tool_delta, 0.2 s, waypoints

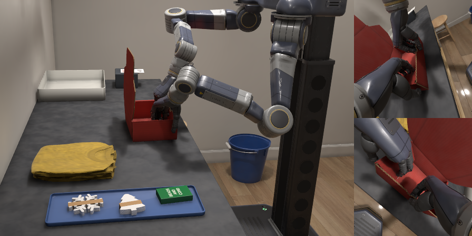R -15 520 1536, 21 98 7, -91 22 -34, 0, tips 14 41 123, 17 54 124, 4 53 123, -12 50 121, -27 52 109. L -14 528 1417, -5 100 8, 52 9 -85, 54, tips 15 -15 124, 21 -82 125, 4 -86 125, -13 -87 121, -27 -83 109. Base. Camera 1355, 1 33 94, 100 -3 0

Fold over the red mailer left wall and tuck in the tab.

R500500506501500500500t505527486i503483493m500495498r500498499l500500500 L495502505497500510496t500498500i500501500m500501500r500500501l500500500 B500500500
